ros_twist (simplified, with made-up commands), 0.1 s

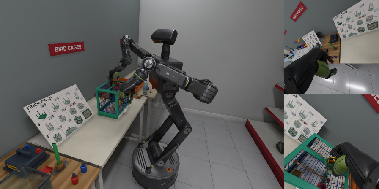R 420 -104 285, 5 -1 -100, 88 -47 5, 42, tips 15 18 124, 21 75 126, 4 76 126, -13 76 122, -28 78 110. L 375 411 353, 0 0 -100, -100 1 0, 10, tips 15 -29 125, 15 -64 126, 6 -43 74, -9 -40 66, -22 -39 60. Base. Camera 461 1068 691, -22 -88 -41, -97 22 5

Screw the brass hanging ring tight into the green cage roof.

right_twist: {linear: {x: 0.000, y: 0.000, z: 0.000}, angular: {x: -0.12, y: 0.02, z: 1.99}}
right_gripper: {position: 0.042}
right_thumb: {thumb_x: 0.000, thumb_y: 0.000, thumb_z: 0.000}
right_index: {index_x: 0.000, index_y: 0.000, index_z: 0.000}
right_middle: {middle_x: 0.000, middle_y: 0.000, middle_z: 0.000}
right_ring: {ring_x: 0.000, ring_y: 0.000, ring_z: 0.000}
right_little: {little_x: 0.000, little_y: 0.000, little_z: 0.000}
left_twist: {linear: {x: 0.003, y: 0.000, z: -0.001}, angular: {x: 0.00, y: 0.00, z: 0.00}}
left_gripper: {position: 0.010}
left_thumb: {thumb_x: 0.000, thumb_y: 0.000, thumb_z: 0.000}
left_index: {index_x: 0.000, index_y: 0.000, index_z: 0.000}
left_middle: {middle_x: 0.000, middle_y: 0.000, middle_z: 0.000}
left_ring: {ring_x: 0.000, ring_y: 0.000, ring_z: 0.000}
left_little: {little_x: 0.000, little_y: 0.000, little_z: 0.000}
cmd_vel: {linear: {x: 0.000, y: 0.000}, angular: {z: 0.00}}
